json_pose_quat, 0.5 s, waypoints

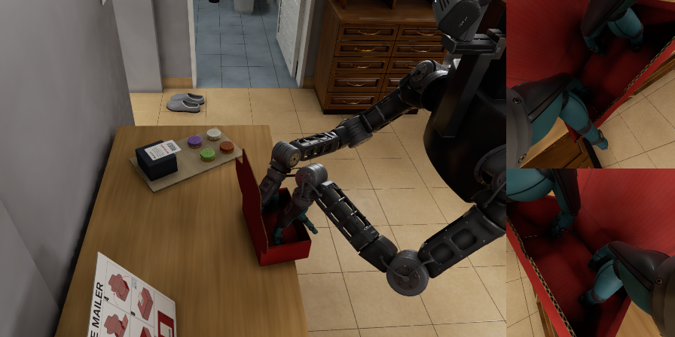R 561 -63 17, -4 6 -100, 78 63 1, 61, tips 15 9 125, 24 85 125, 6 84 125, -10 40 66. L 479 58 49, -37 25 -89, -93 -5 37, 96, tips 15 12 123, 21 -103 125, 4 -106 125, -10 -106 121. Base. Camera 719 830 1017, -9 -75 -66, -100 8 5
{"right": {"position": [0.561, -0.063, 0.017], "rotation": [0.033, -0.431, -0.902, -0.019], "gripper": 0.061, "thumb": [0.015, 0.009, 0.125], "index": [0.024, 0.085, 0.125], "middle": [0.006, 0.084, 0.125], "ring": [-0.010, 0.040, 0.066]}, "left": {"position": [0.479, 0.058, 0.049], "rotation": [0.044, 0.688, -0.688, -0.225], "gripper": 0.096, "thumb": [0.015, 0.012, 0.123], "index": [0.021, -0.103, 0.125], "middle": [0.004, -0.106, 0.125], "ring": [-0.010, -0.106, 0.121]}, "base": [0.000, 0.000, 0.000]}

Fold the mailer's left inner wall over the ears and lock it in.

{"right": {"position": [0.554, -0.065, -0.007], "rotation": [0.043, -0.429, -0.902, -0.009], "gripper": 0.069, "thumb": [0.011, 0.011, 0.124], "middle": [0.006, 0.103, 0.127], "ring": [-0.010, 0.040, 0.067]}, "left": {"position": [0.477, 0.060, 0.048], "rotation": [0.044, 0.691, -0.685, -0.225], "thumb": [0.015, 0.013, 0.123], "index": [0.023, -0.106, 0.125], "middle": [0.006, -0.106, 0.125], "ring": [-0.010, -0.040, 0.067]}}
